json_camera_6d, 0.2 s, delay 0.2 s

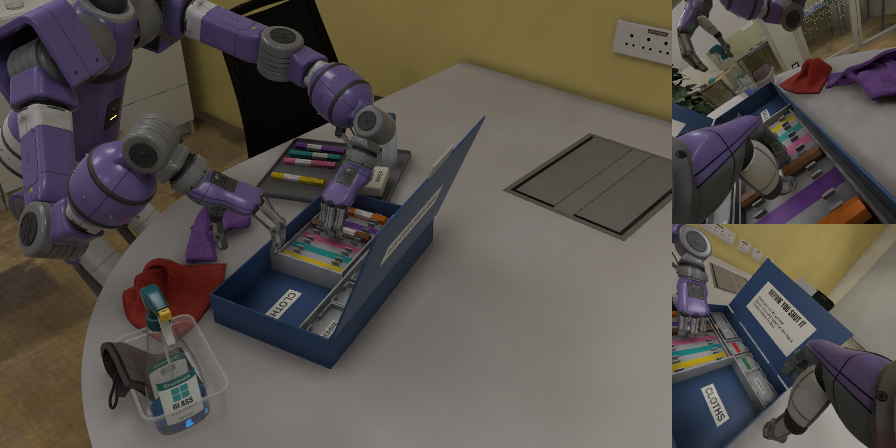R -139 27 1104, 13 83 55, 99 -7 -12, 72, tips 15 3 124, 21 90 126, 4 91 125, -13 91 121. L 1 5 1423, -3 82 57, 57 -46 68, 20, tips 15 -29 124, 21 -64 125, 4 -64 125, -13 -64 122. Base. Camera 847, -4 -83 -56
{"right": {"position": [-0.139, 0.027, 1.104], "rotation": [0.058, -0.559, 0.827, 0.990, -0.073, -0.119], "gripper": 0.072, "thumb": [0.015, 0.003, 0.124], "index": [0.021, 0.090, 0.126], "middle": [0.004, 0.091, 0.125], "ring": [-0.013, 0.091, 0.121]}, "left": {"position": [0.001, 0.005, 1.423], "rotation": [-0.822, -0.345, 0.454, 0.569, -0.460, 0.682], "gripper": 0.020, "thumb": [0.015, -0.029, 0.124], "index": [0.021, -0.064, 0.125], "middle": [0.004, -0.064, 0.125], "ring": [-0.013, -0.064, 0.122]}, "base": [0.000, 0.000, 0.000]}

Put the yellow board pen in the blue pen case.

{"right": {"position": [-0.140, 0.027, 1.104], "rotation": [0.058, -0.559, 0.827, 0.990, -0.073, -0.119], "gripper": 0.072, "thumb": [0.015, 0.003, 0.124], "index": [0.021, 0.090, 0.126], "middle": [0.004, 0.090, 0.125], "ring": [-0.013, 0.091, 0.121]}, "left": {"position": [-0.004, -0.033, 1.406], "rotation": [-0.824, -0.342, 0.451, 0.566, -0.461, 0.684], "gripper": 0.019, "thumb": [0.015, -0.029, 0.124], "index": [0.021, -0.065, 0.126], "middle": [0.004, -0.064, 0.125], "ring": [-0.013, -0.064, 0.122]}, "base": [0.000, 0.000, 0.000]}
